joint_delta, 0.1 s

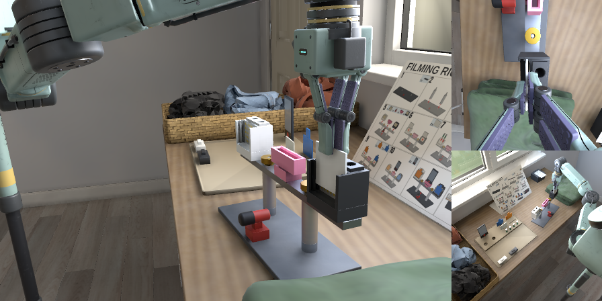R joints 73 104 -83 61 -81 103 -108, 703 -415 215, 0 -1 -100, 99 15 0, 2. Torso joints 602. Base. Camera 464 -927 376, 17 94 -29, 98 -19 -5

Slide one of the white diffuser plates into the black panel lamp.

R502495498506498496502498 B500500500
